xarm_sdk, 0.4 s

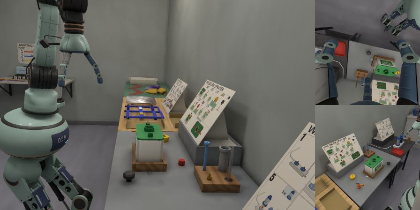R 301 -282 1165, 0 0 -100, 0 100 0, 142, tips 0 -82 147, 71 41 147, -71 41 147. Base. Camera 718 -1026 1278, -17 96 -22, 98 18 5
arm.set_servo_cartesian([300.7, -282.2, 1165.0, -180.0, 0.1, -180.0])
arm.set_gripper_position(850)
arm.move_thumb(0.0, -81.8, 146.7)
arm.move_index(70.7, 40.8, 146.7)
arm.move_middle(-70.7, 40.7, 146.8)
base.move(0.0, 0.0, 0.0)

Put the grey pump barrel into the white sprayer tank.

arm.set_servo_cartesian([301.6, -282.0, 1164.7, -180.0, 0.0, -180.0])
base.move(109.3, -17.8, 4.5)
